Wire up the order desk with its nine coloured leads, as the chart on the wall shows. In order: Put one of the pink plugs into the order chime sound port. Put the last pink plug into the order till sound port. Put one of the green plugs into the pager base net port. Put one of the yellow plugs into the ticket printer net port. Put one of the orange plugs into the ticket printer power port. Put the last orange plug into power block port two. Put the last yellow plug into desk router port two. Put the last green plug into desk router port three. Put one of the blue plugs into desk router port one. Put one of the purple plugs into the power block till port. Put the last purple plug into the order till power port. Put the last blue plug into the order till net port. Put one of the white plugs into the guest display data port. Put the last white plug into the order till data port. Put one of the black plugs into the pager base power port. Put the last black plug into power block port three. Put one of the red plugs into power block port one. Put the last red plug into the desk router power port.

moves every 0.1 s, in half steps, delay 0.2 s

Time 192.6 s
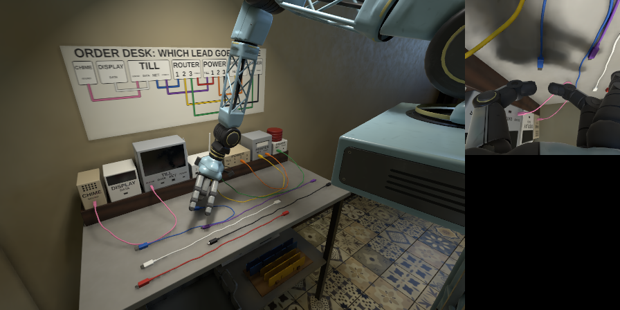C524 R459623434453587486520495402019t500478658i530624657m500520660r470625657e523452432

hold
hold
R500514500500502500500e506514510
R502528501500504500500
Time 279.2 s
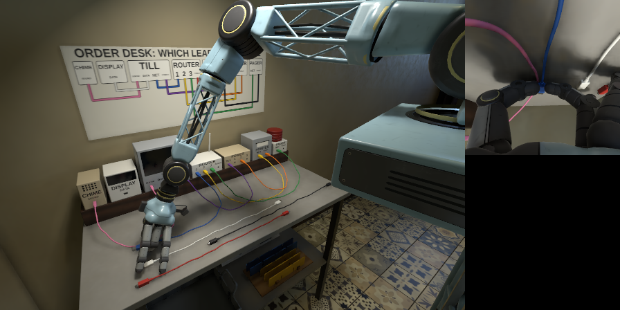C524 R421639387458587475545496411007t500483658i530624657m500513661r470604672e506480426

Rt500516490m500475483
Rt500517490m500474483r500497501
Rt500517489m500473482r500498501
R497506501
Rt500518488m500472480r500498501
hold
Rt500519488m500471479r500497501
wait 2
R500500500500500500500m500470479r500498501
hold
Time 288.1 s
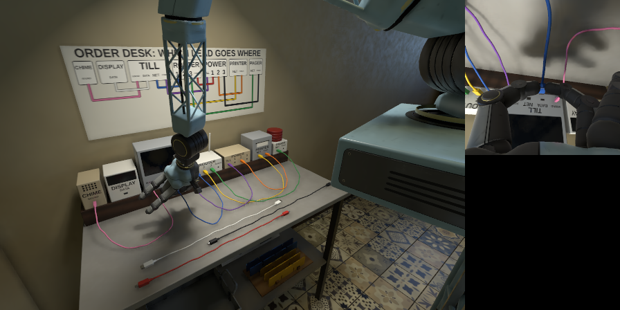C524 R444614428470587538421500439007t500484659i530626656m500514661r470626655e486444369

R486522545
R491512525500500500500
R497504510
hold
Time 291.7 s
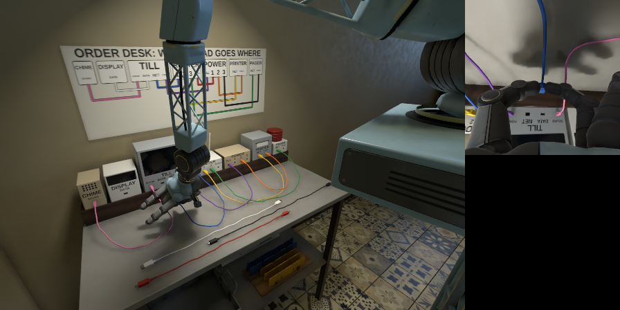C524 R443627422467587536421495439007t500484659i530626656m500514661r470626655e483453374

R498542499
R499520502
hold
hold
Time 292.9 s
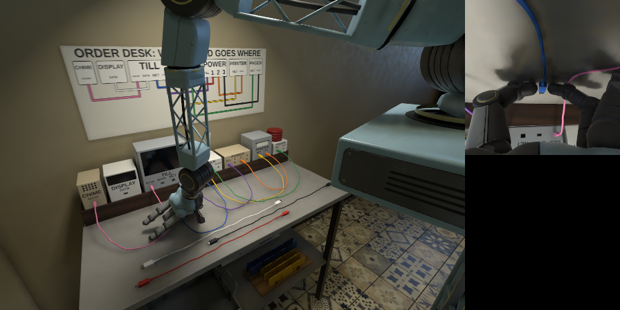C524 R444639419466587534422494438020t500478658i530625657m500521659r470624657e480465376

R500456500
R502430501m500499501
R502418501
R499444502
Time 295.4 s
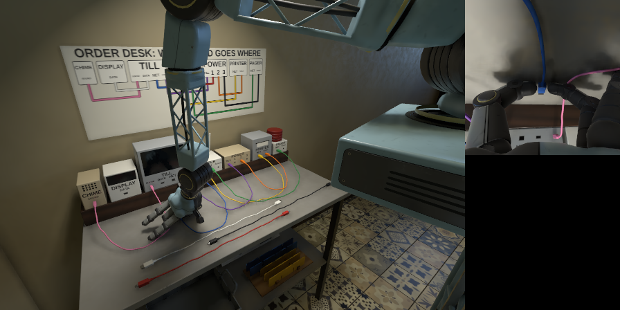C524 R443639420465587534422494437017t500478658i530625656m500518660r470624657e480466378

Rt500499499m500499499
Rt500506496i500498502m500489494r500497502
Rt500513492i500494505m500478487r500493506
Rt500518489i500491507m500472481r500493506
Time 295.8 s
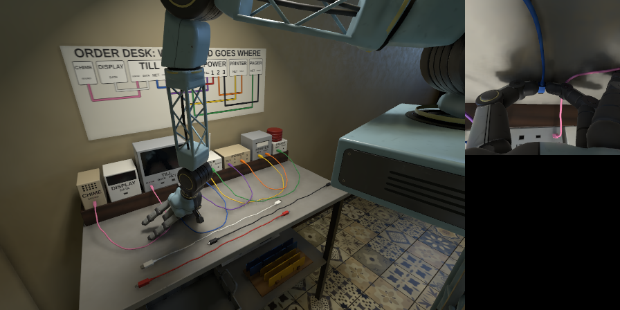C524 R443639420465587534422494437011t500481658i530625657m500515661r470624657e480466377

Ri500492507r500492506
Rt500518489i500492506r500492506
Ri500492506m500473482r500492506
Ri500489508r500492505
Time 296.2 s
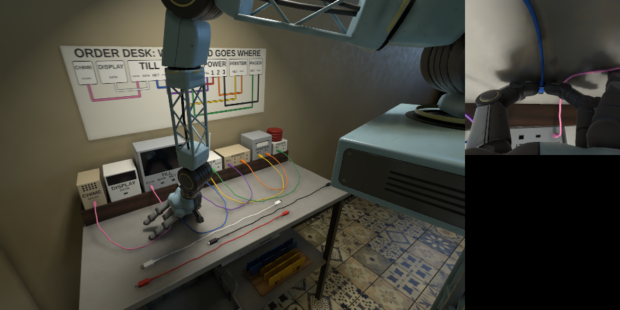C524 R443639420465587534422493437008t500482658i530621660m500513659r470615665e480465378

Rt500518489i500490508r500492505
R502504504504502498500r500492505
Ri500492506r500492505
hold
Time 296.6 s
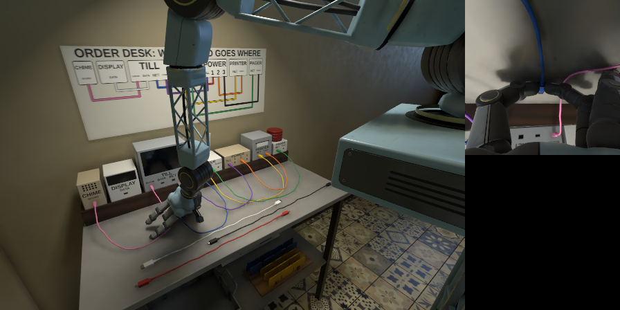C524 R442639420464587533423492437007t500483658i530616665m500513660r470606671e481465379

Ri500506495m500472481r500509494
Ri500512490r500516490
Ri500512489r500516489
Ri500512489r500514490
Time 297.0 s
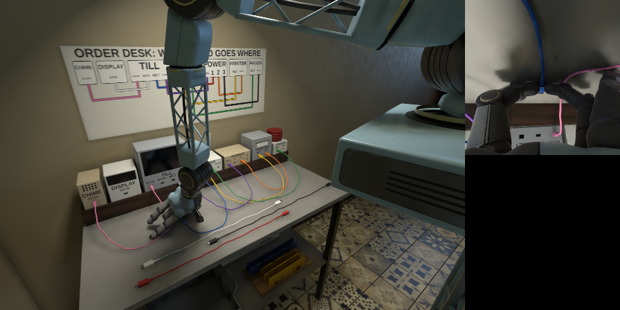C524 R443639420464587533422492437007t500483658i530618663m500513660r470605672e481465379

Ri500505495r500506495
Ri500499501
Ri500494505r500506495
Ri500494505r500506495
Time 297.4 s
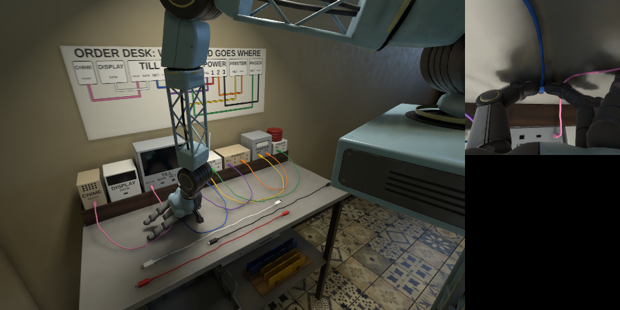C524 R443639420465587535422494438007t500483658i530628653m500513660r470618663e480466377

hold
hold
hold
R500478500
R502452501
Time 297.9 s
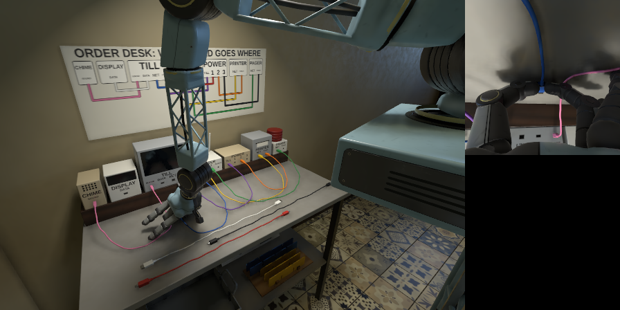C524 R443639420466587535422494438007t500483658i530623658m500513660r470623659e479466376

R501424505501504498500
R503412515500508496500
R506418533501510494500
R508436555502510492500
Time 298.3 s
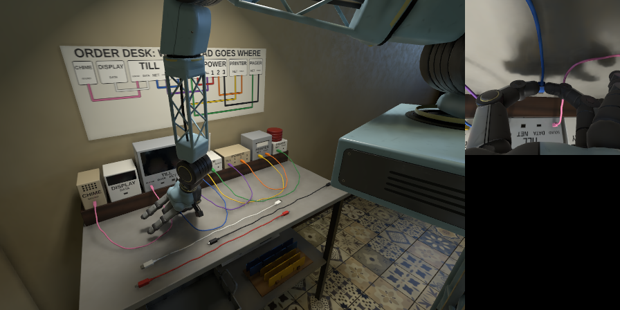C524 R443630421466587535421494438007t500483658i530622659m500513660r470623658e481457374

R497468570501510494500
R483494573502508497500
R479508562502504497500
R482510540
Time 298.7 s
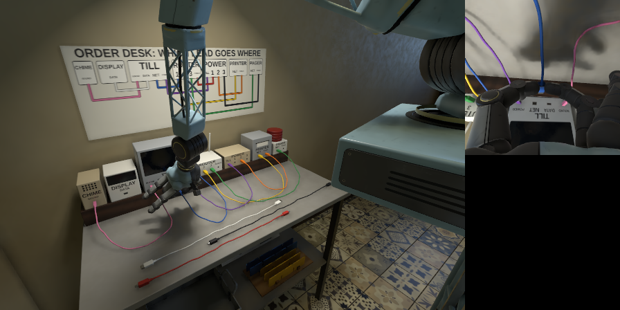C524 R444617431472588538417498444007t500483658i530622659m500513660r470623658e485447371

R491504520
hold
hold
hold
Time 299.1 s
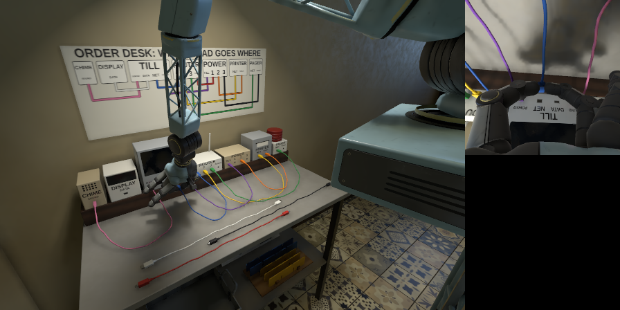C524 R440619440474588539416500445007t500483658i530622659m500513660r470623658e484452374

R495498509
R490496517
R488494525499502502500
R484494528
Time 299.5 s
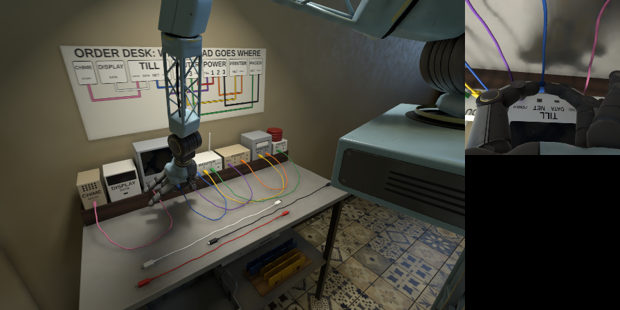C524 R440618441474588539416500445007t500483658i530622659m500513660r470623658e484452374

R485496526
R489498519502500501500
R492498514
R495500509
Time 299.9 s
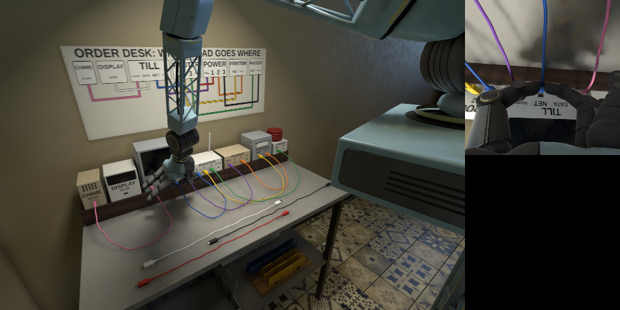C524 R437617446474588539416499446007t500483658i530622659m500513660r470623658e484453378

R496500507
R495500509
R495498509
R496498507
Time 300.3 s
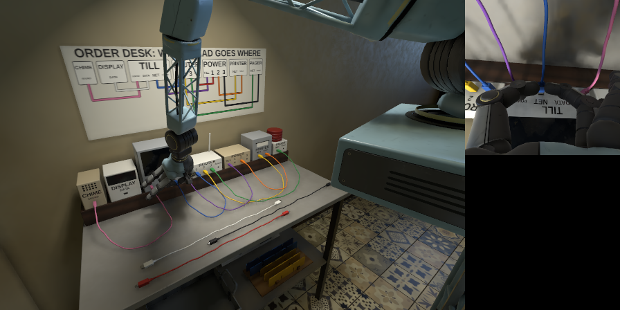C524 R436617449474588540416499446007t500483658i530622659m500513660r470623658e484454378

R499498506
hold
hold
R493498517
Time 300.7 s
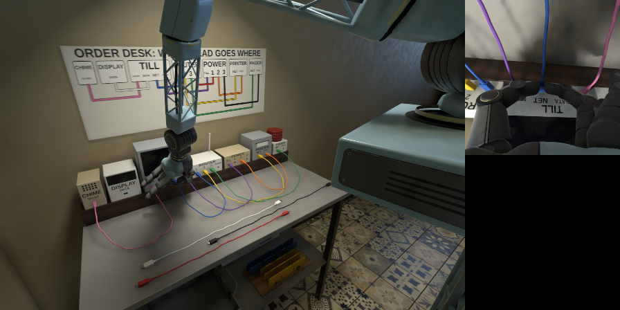C524 R435617450474588540416499446007t500483658i530622659m500513660r470623658e484454379

R488498525
R489498524
hold
hold
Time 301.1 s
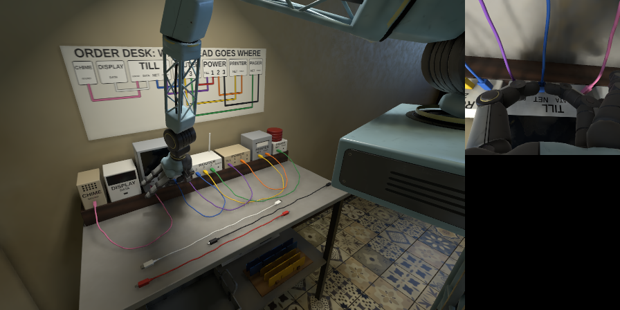C524 R434617451474588540416499446008t500483658i530622659m500514660r470623658e484455380

hold
R498498508
R502498501i500494505r500505495
R503500499
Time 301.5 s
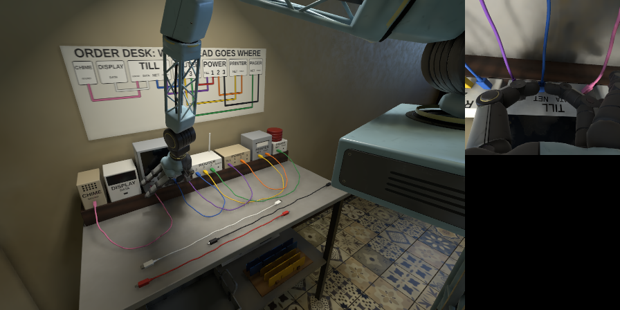C524 R433617452474588540416499446008t500483658i530622659m500513660r470624658e484455380

Ri500494505r500506494
Ri500496503r500505494
Ri500498502r500503497
Rt500514492m500478486r500501499
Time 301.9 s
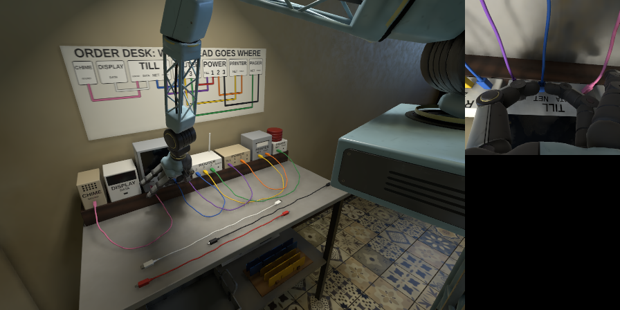C524 R434617452473588540416499446007t500483658i530616664m500513660r470627655e484455380

Rt500505497i500501500m500492496r500501499
R503500499t500499500i500501499m500499500r500501500
R504500498m500501500
R503498495t500498500i500502498
R506490490t500498500i500504497m500501500r500499501
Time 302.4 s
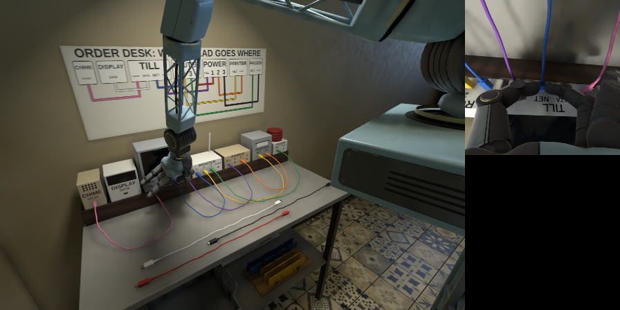C524 R434617452474588540416499446008t500482658i530616665m500514661r470626656e484455380

R512480479t500496500i500504496m500503500r500498503
R526464455500496500500t500495500i500505496m500506500r500498502
R536456433500492500500t500496500i500505496r500500501
R530464423500482500500t500498500e528438495
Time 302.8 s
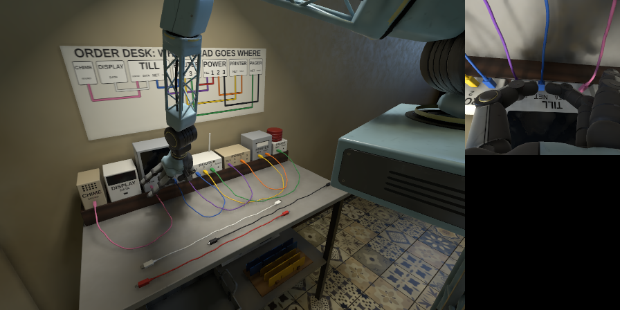C524 R436614448473588540416499446013t500480658i530615665m500516660r470626656e485452378

R516480424498470499500i500505496r500502498e530454520
R504492436497464501500i500505496e530468533
R500496440497464501500i500505495e528478539
R496498442499464502500
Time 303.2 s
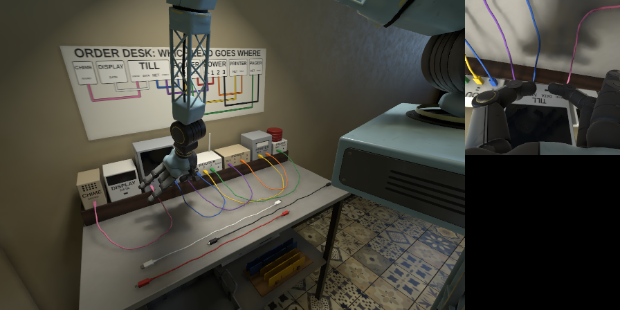C524 R441608432467588535426499433020t500477658i530620661m500520660r470625657e490440376

R495500449499462502500i500504496
R496500451497462501500i500503497
R495498453496462502500i500503497
R494500455496464502500
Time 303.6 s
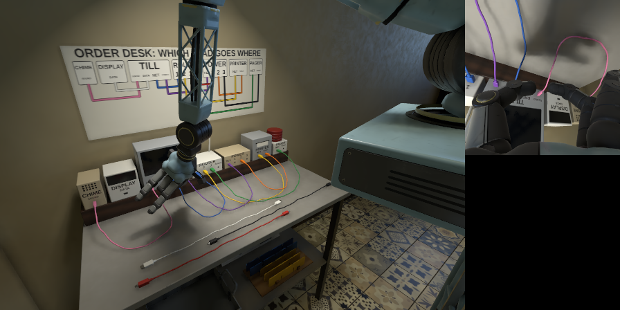C524 R440607420459588524447499415020t500477658i530620661m500520660r470625657e495436383

R493502457497464501500i500503497
R493502457497462501500i500503497
R493502457497462501500i500506495
R494502458497462501500
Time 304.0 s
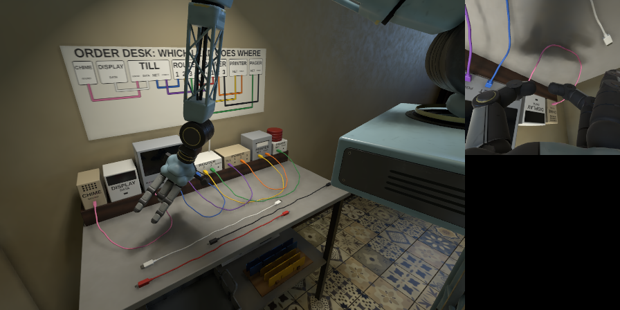C524 R438607410453588512471497404020t500477658i530618663m500520660r470625657e499435391

R493504457497464501500
R493504457496464500500
R491504456496464500500
R491504456497462501500
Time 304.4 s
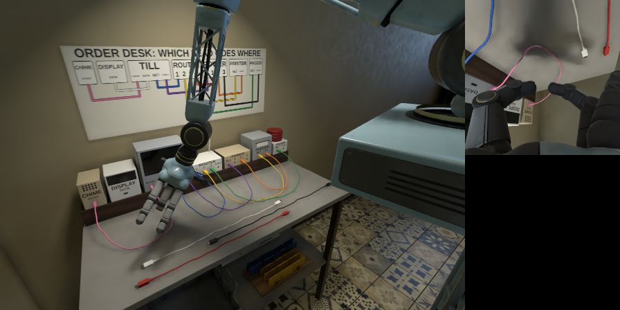C524 R437608400452588498498496400020t500477658i530624658m500520660r470625657e503436399

R490506453497462501500
R489508450497464501500
R490510448497464501500
R490518441496464500500
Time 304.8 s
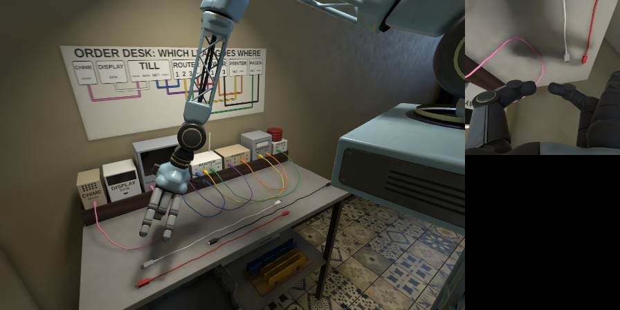C524 R435609390455588484525495403020t500477658i530624657m500520660r470625657e508441410

R487524437496464500500
R486536439497472501500
R490546441497482501500
R493548457
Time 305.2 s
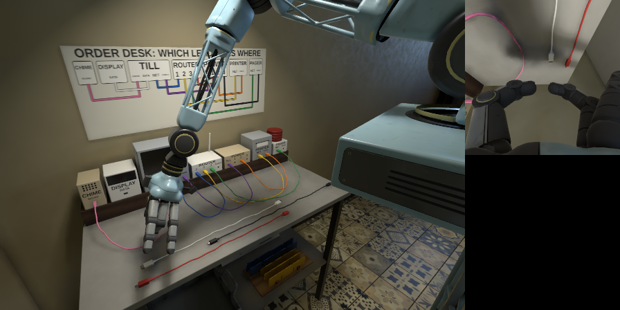C524 R432613377461587471549494413020t500477658i530624657m500520660r470625657e513452422

R498542480
R500524496
hold
hold
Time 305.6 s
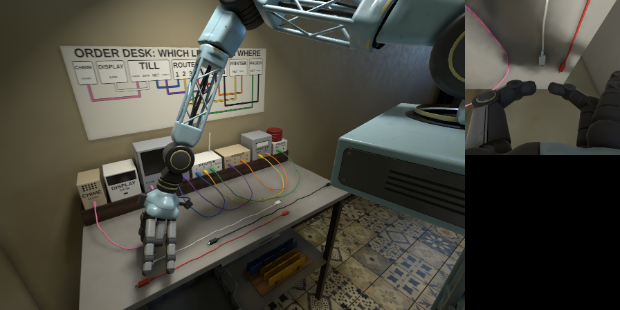C524 R431622370462587468554493416020t500477658i530624657m500520660r470625657e507461421

hold
R502514501
R503528499503500499500
R503540499
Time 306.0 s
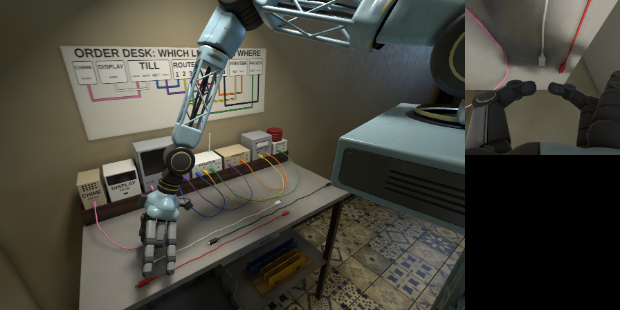C524 R431623370462587468554493416020t500477658i530624657m500520660r470625657e506462420

R503542499
R505544503e483534493
R502542501e485532494
R501536498e484528491
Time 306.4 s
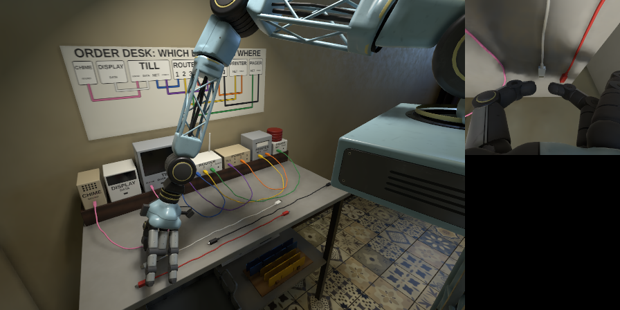C524 R431631370462587469554494416020t500477658i530624657m500520660r470625657e502466418

R500530500e488522493
R502522501e491516495
R502512501e492510493
R500504500e496502495
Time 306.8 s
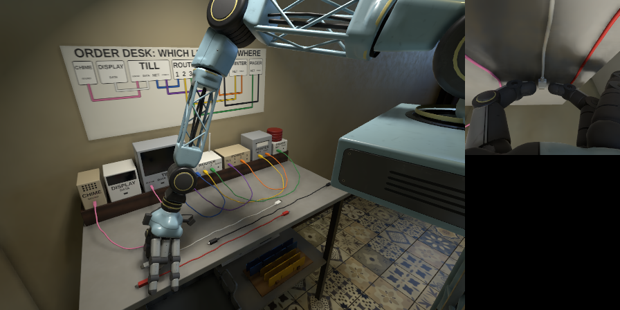C524 R432639370462587469554494416020t500477658i530624657m500520660r470625657e499473417

Re498498496
Re500500500
hold
hold
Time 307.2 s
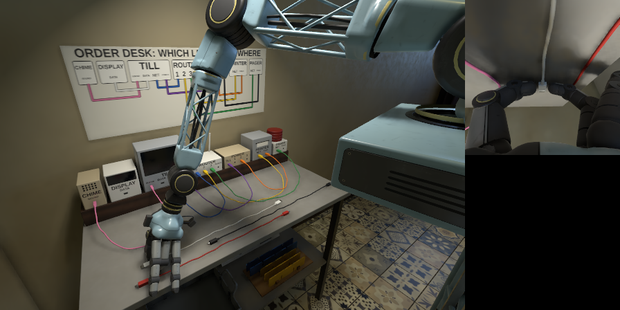C524 R432640370462587469554494416020t500477658i530624657m500520660r470625657e499474416

Rt500502500m500498499
R498498499500498500500t500505500m500494499
Rm500495500
Rt500504500m500495500
Rt500504500m500495500
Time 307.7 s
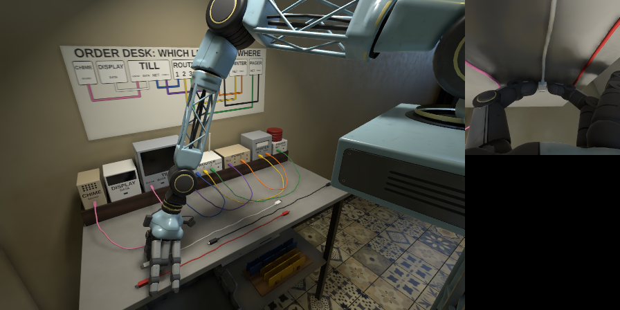C524 R432639370462587469554494416017t500478658i530624657m500519660r470625657e499474417

Rm500500499
Rt500501498i500499501m500495497r500498502
Ri500498502r500496504
Rt500502498i500497503m500494498r500495504
Rr500497502
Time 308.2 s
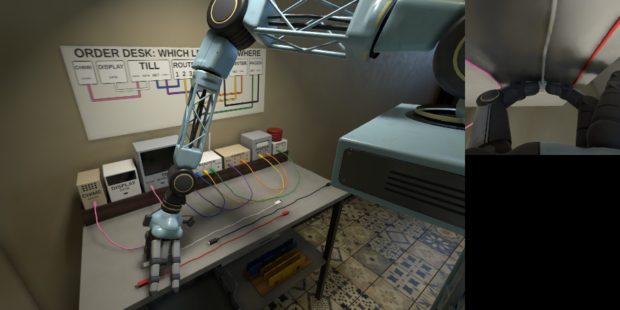C524 R431639370462587469555494416009t500482658i530624657m500515660r470624657e499474417

Rt500504499i500497503m500494498r500498501
Ri500496503r500501500
Rt500505498i500495504m500493497r500501499
Rm500492496r500501499
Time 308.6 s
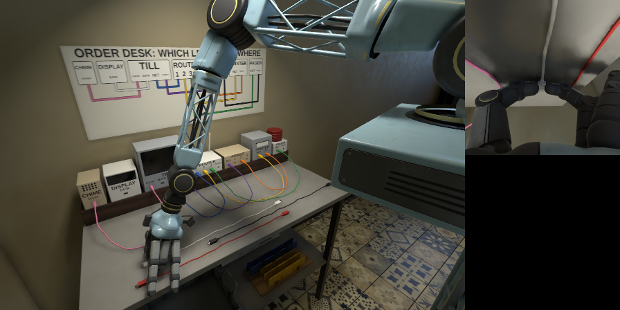C524 R431639370462587469555494416009t500482657i530621660m500514659r470616665e499474417

Rt500506497m500491496r500498501
Rm500490495r500496503
Rm500489495
Rt500507496r500496502
Rm500488494r500498501
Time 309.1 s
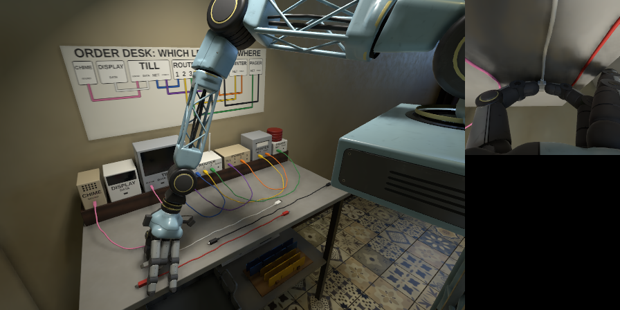C524 R431639370462587469555494416009t500482658i530614666m500514660r470614665e499474417

Rt500508496m500487494r500498501
hold
Rt500509495i500502498m500486492r500498501
hold
Rt500510494i500502499m500484491r500497502
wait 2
Rt500511494i500500499m500482490r500498501
